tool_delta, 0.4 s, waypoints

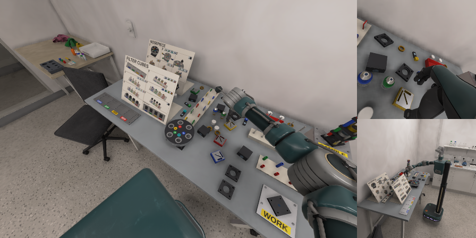R 306 526 441, 1 100 0, 85 0 53, 65, tips 15 7 124, 24 87 126, 6 87 125, -10 40 66, -21 39 60. Base. Head 47 51. Camera 610, 0 78 63, 100 0 0

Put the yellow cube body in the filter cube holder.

R494503564499501496499t500500500i500500500m500500500r500500500l500500500
